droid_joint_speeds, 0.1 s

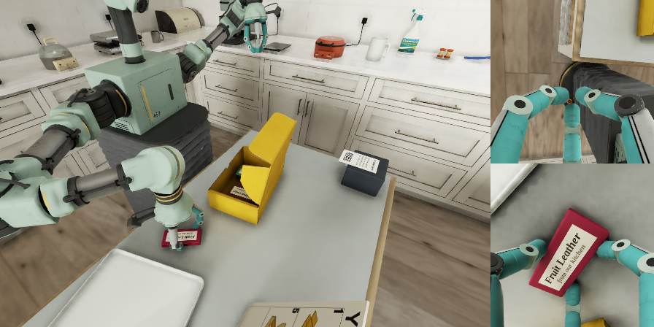R joints 90 65 -87 116 -126 113 74, 423 -342 27, 0 0 -100, -49 87 0, 59, tips 0 -38 147, 32 19 146, -32 20 146. L joints 149 65 -101 108 -102 135 -60, 343 328 333, 18 -19 -97, 47 -84 25, 10, tips 0 13 146, 11 -7 146, -11 -7 146. Torso joints 226. Base. Camera 726 -570 555, -34 69 -64, 90 44 -1

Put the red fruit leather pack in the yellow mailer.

[0.00, 0.00, 0.00, 0.00, 0.00, 0.00, 0.00, 0.83, 0.000, 0.015, -0.006, -0.024, -0.023, -0.007, 0.024, -0.022, -0.007, 0.00, 0.00, 0.00, 0.00, 0.00, 0.00, 0.00, 0.93, 0.000, 0.000, 0.000, 0.000, 0.000, 0.000, 0.000, 0.000, 0.000, 0.000, 0.000, 0.000, 0.00]
